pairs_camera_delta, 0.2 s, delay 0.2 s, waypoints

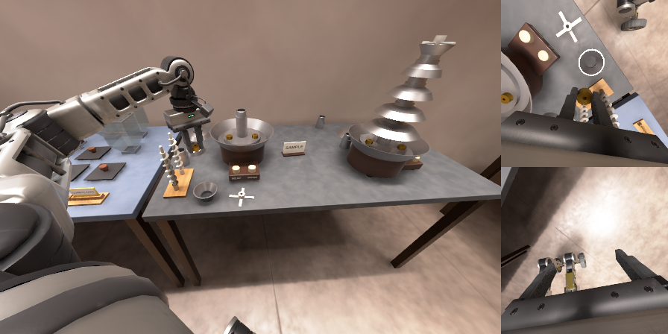R 445 138 169, 0 79 61, 85 32 -41, 110. L -175 -64 528, 0 79 61, -75 41 -52, 26. Base. Head 31 38. Camera 466, 0 -79 -61

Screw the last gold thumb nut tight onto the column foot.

R: position x=+0 y=+0 z=+1 rotation rx=-0.1 ry=+0.0 rz=+0.1 | L: position x=+1 y=+0 z=+0 rotation rx=+0.3 ry=-0.4 rz=+0.0 grip=-10 | base forward=+105 left=-4 turn_left=-4.0
